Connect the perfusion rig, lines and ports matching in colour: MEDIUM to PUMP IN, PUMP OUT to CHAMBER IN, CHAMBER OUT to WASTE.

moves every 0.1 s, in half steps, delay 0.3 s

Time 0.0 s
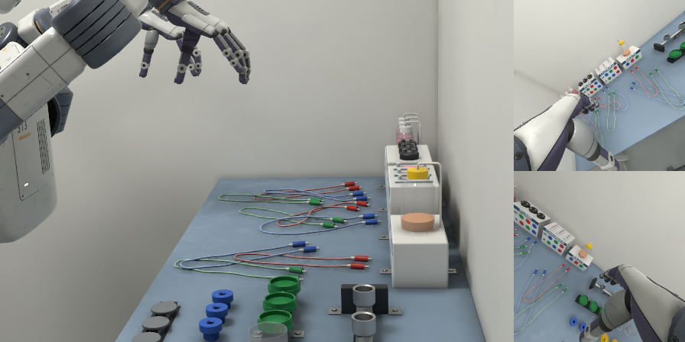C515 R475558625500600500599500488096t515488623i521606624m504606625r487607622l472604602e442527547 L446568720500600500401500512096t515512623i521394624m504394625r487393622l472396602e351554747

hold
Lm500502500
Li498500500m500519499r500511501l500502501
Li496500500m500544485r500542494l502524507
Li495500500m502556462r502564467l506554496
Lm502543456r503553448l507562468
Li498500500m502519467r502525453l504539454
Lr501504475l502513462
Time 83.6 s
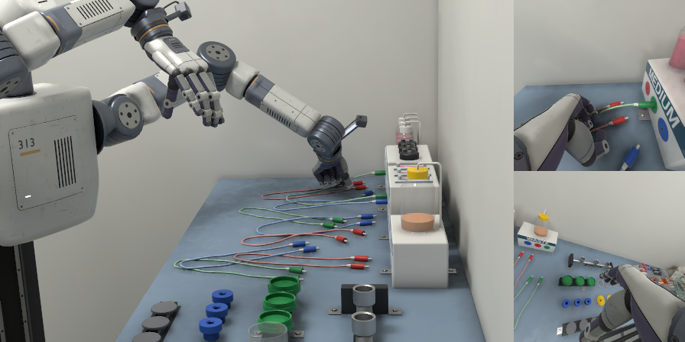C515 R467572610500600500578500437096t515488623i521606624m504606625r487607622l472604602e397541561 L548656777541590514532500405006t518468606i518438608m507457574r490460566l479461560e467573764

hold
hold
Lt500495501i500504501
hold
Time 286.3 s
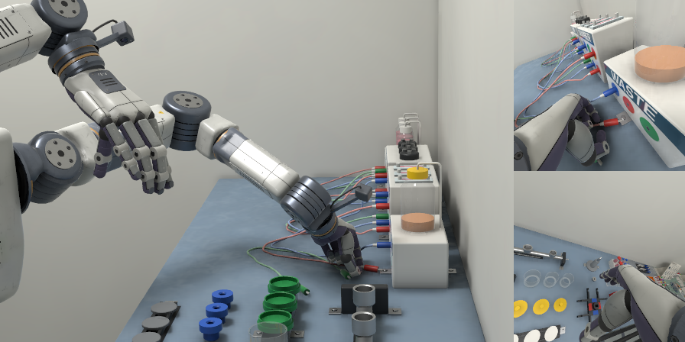C515 R455572510500600500578500438096t515488623i521606624m504606625r487607622l472604602e385541461 L540659638536593493481500402009t518470607i518437609m507456573r490459565l479461559e458585664

Li500501500
hold
Li500501499
Li500501499
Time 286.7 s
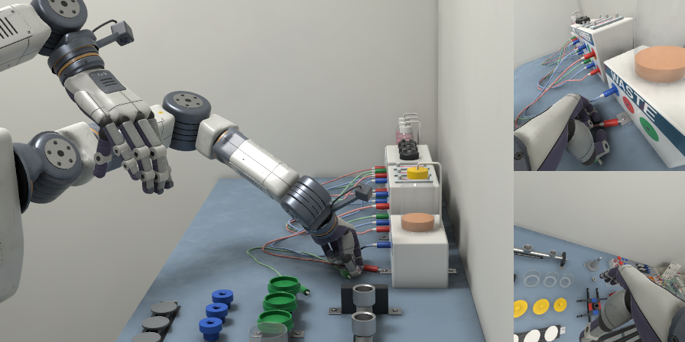C515 R455572510500600500578500438096t515488623i521606624m504606625r487607622l472604602e385541461 L540659638536593493481500402007t518468606i517435609m507456574r490460566l478461560e458585664

Li500502499
hold
L502502500
L504504500i500502500
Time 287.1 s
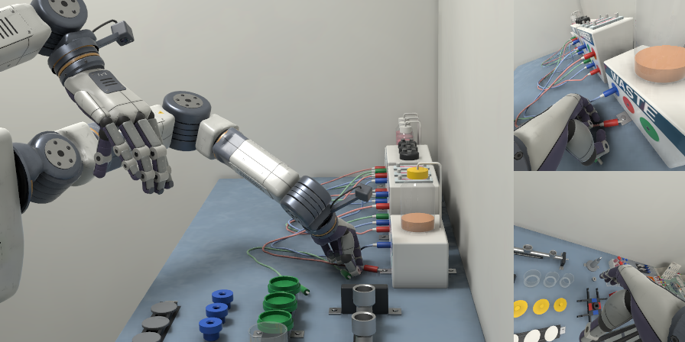C515 R455572511500600500578500438096t515488623i521606624m504606625r487607622l472604602e385541461 L540659638535593493481500402007t518468607i518437608m507456574r490460566l478461560e458585664

L506504501t500496500i501505500
hold
Lt500496500i501505500
Li501505500
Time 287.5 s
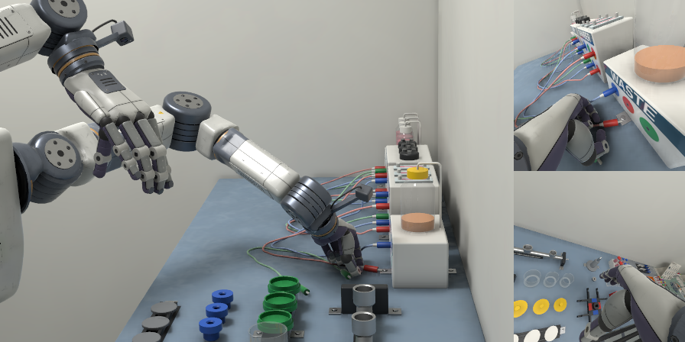C515 R455572510500600500578500438096t515488623i521606624m504606625r487607622l472604602e385541461 L541660638536593493481500402006t518468606i518438608m507456574r490460566l478461560e458586664

Li500505500
Lt499503500i500505500
Li500505499
Li501505499
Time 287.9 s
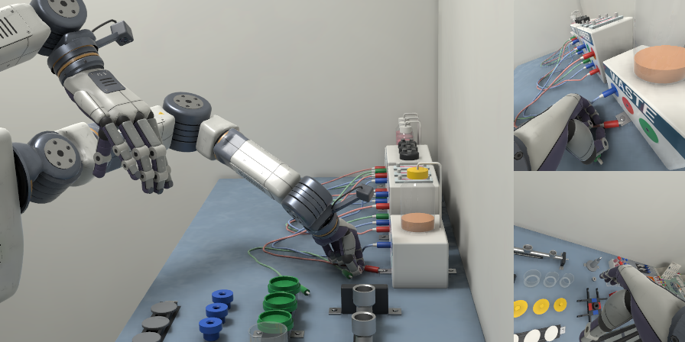C515 R455572511500600500578500438096t515488623i521606624m504606625r487607622l472604602e385541461 L541660638536593493481500402000t518464606i519444608m507456574r490460566l478461560e458586664

Li501504499
Li500502500
Lt500498500i500502499r500500499l501500499
Lt501495498i501504497m500500497r500500497l501500497
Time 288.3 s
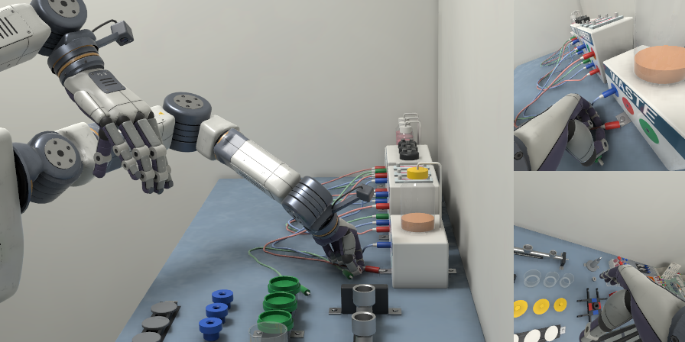C515 R455572511500600500578500438096t515488623i521606624m504606625r487607622l472604602e385541461 L541660639536593493481500402000t518466606i519448608m507457574r490460566l478461560e458586664

Lt500493497i501506496
Lm500500497r500500497
Lt500494498m500500497r500500497l501500497
Li501506497m500500497
